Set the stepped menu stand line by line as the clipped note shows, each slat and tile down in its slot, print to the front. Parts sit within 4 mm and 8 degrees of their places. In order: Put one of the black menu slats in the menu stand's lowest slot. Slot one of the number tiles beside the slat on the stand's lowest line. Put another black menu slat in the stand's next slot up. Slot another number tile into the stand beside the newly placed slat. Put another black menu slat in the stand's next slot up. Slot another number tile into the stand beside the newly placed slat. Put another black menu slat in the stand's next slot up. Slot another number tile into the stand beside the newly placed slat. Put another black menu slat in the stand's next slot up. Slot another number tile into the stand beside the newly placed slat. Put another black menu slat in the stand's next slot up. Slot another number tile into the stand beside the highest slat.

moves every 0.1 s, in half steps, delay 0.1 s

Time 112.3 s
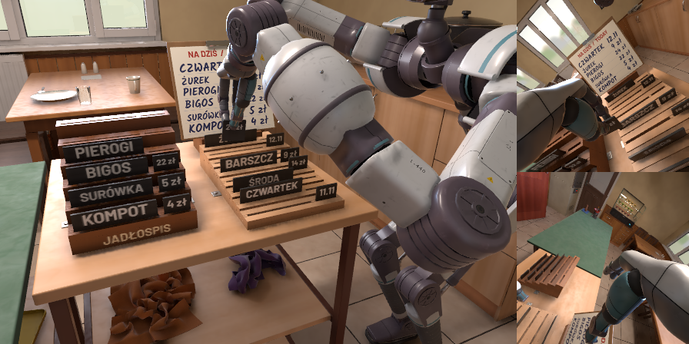C525 R461486508500600500404500471119t521486652i530630654m506630655e510504602 L483563454486599509537514408000t521452653i534433655m509432654e568576361

L395484481494500510500
L399484481494500510500
L409486483
L421492483
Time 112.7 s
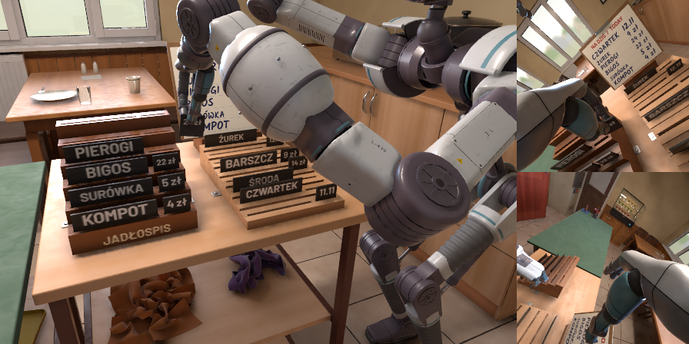C525 R461486508500600500404500471119t521486652i530630654m506630655e510504602 L460559450481598507536513408000t521452653i534433655m509432654e557570369

L433498486
L447504490
L467510493
L485516497
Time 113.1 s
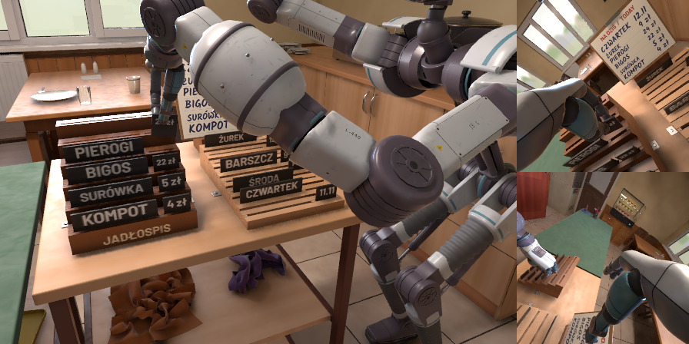C525 R461486508500600500404500471119t521486652i530630654m506630655e510504602 L447559448481598507536513408000t521452653i534433655m509432654e550566376

L495516498
L499512498
hold
L500504500
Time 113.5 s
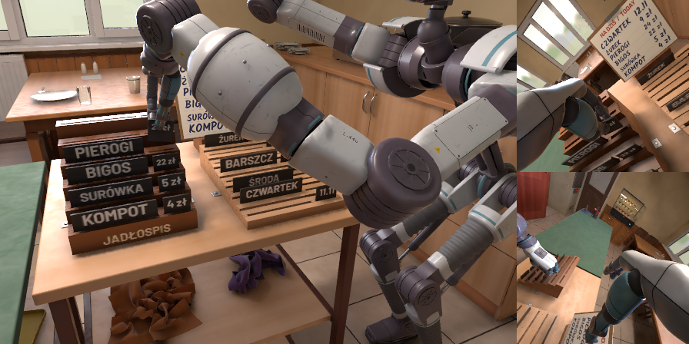C525 R461486508500600500404500471119t521486652i530630654m506630655e510504602 L446562447480598506536513408000t521452653i534434655m509432654e550567377

hold
hold
hold
L502502499500498500500
L501506497500494500500
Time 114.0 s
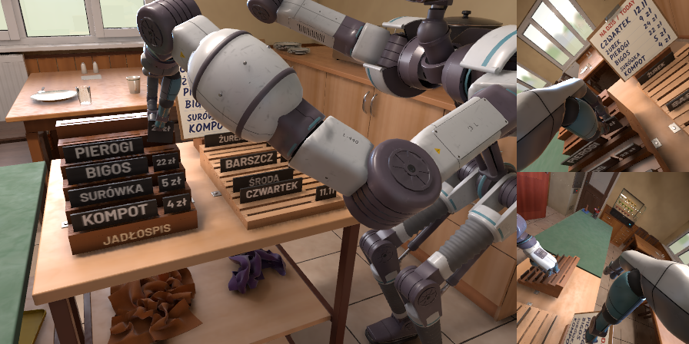C525 R461486508500600500404500471119t521486652i530630654m506630655e510504602 L446562447480598506537513408000t521452653i534433655m509432654e550568377

L501510497500492500500
L502512499500492500500
L501512502500494500500
L499512503
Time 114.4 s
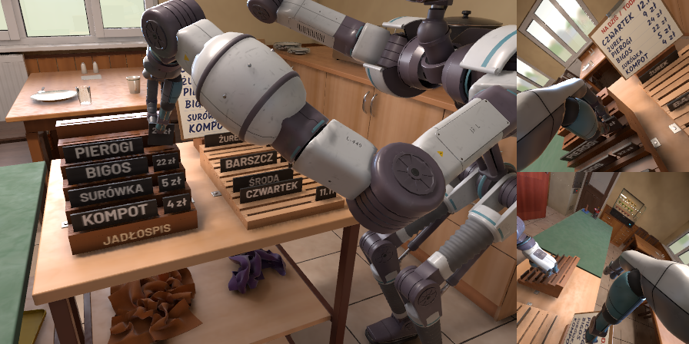C525 R461486508500600500404500471119t521486652i530630654m506630655e510504602 L446564447480598505541513410000t521452653i534434655m509432654e551569376

L499510503e503500496
L497510504
L501508502502500499500
L503510501
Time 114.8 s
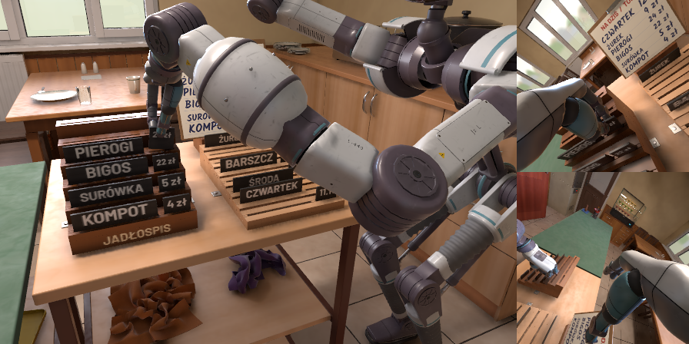C525 R461486508500600500404500471119t521486652i530630654m506630655e510504602 L446566448480598505542513410000t521452653i534434655m509432654e552570375

L501508497502500495500
L496508497503500489500
L492508498507500487500
L492510498507500487500
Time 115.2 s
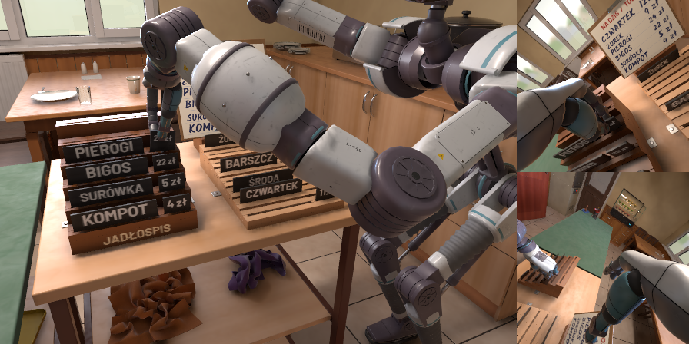C525 R461486508500600500404500471119t521486652i530630654m506630655e510504602 L446568447484598507543513410000t521452653i534434655m509432654e551570376

L493510495505500488500
L494510497505500488500
L495508498502500492500
hold
